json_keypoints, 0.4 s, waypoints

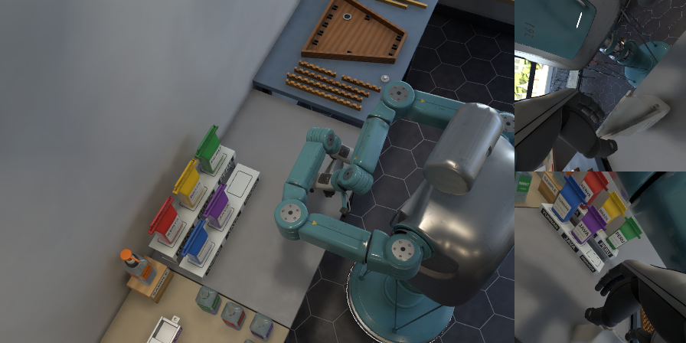R 385 153 209, 4 -13 -99, 96 29 0, 36, tips 15 22 124, 21 72 125, 4 73 125. L 428 -14 157, 35 -30 -89, 89 40 22, 47, tips 15 -16 124, 21 -77 126, 4 -77 125. Base. Camera 32 708 1641, 34 -30 -89, -74 -67 -6
{"right": {"points": [380.7, 169.3, 327.4, 358.7, 145.4, 208.6, 412.0, 161.4, 208.5], "thumb": [15.1, 21.8, 124.5], "index": [20.7, 72.4, 125.1], "middle": [4.1, 72.5, 125.2]}, "left": {"points": [385.7, 22.2, 263.3, 457.7, -0.7, 164.4, 398.5, -27.5, 149.9], "thumb": [15.3, -15.8, 124.3], "index": [21.5, -77.4, 125.6], "middle": [4.2, -77.3, 125.3]}, "base": [0.0, 0.0, 0.000]}

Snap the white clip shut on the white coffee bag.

{"right": {"points": [380.6, 169.2, 327.3, 358.5, 145.3, 208.5, 412.0, 161.4, 208.4], "thumb": [15.2, 21.4, 124.5], "index": [20.6, 71.9, 125.2], "middle": [4.1, 72.1, 125.4]}, "left": {"points": [390.1, 18.3, 251.8, 461.7, -4.4, 152.5, 402.6, -30.9, 138.1], "thumb": [15.6, -16.7, 124.1], "index": [21.9, -76.7, 125.4], "middle": [4.3, -77.4, 125.2]}}
